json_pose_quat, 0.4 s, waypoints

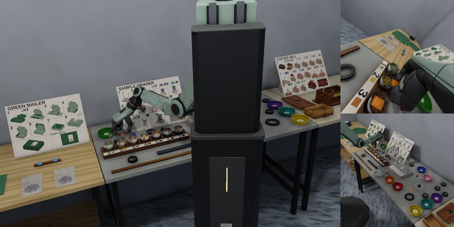R 405 553 81, -5 7 -100, -41 91 8, 5, tips 22 37 128, 24 71 131, 8 52 86, -14 48 77. Base. Camera -1177 72 957, 90 11 -42, 9 -99 -6
{"arm": {"position": [0.405, 0.553, 0.081], "rotation": [0.015, 0.213, -0.976, -0.038], "gripper": 0.005, "thumb": [0.022, 0.037, 0.128], "index": [0.024, 0.071, 0.131], "middle": [0.008, 0.052, 0.086], "ring": [-0.014, 0.048, 0.077]}, "base": [0.000, 0.000, 0.000]}

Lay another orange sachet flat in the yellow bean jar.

{"arm": {"position": [0.380, 0.562, 0.072], "rotation": [0.016, 0.197, -0.978, -0.072], "gripper": 0.004, "thumb": [0.023, 0.037, 0.128], "index": [0.024, 0.069, 0.130], "middle": [0.008, 0.052, 0.087], "ring": [-0.014, 0.048, 0.076]}}
